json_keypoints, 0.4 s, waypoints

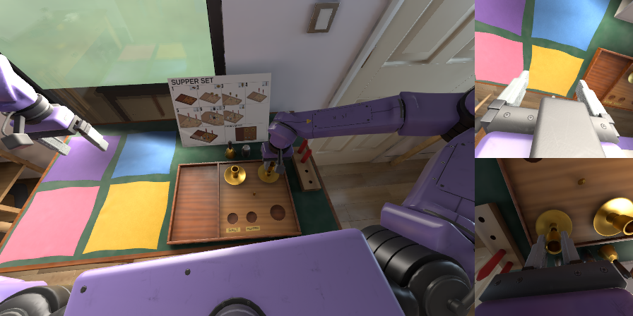R 398 -180 97, 0 0 -100, 6 100 0, 29. L 441 387 265, 0 0 -100, 0 -100 0, 94. Base. Head -8 58. Camera 119 -9 630, 53 -7 -85, -14 -99 0
{"right": {"points": [397.4, -180.2, 217.0, 396.1, -204.8, 97.0, 399.2, -155.8, 96.9]}, "left": {"points": [440.8, 387.2, 385.0, 440.8, 330.1, 265.0, 440.7, 444.1, 264.9]}, "base": [0.0, 0.0, 0.000], "head": [-0.138, 1.011]}

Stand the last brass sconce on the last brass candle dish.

{"right": {"points": [396.2, -180.7, 199.0, 396.1, -190.5, 78.9, 397.5, -170.6, 79.0]}, "base": [0.2, 0.0, 0.000]}
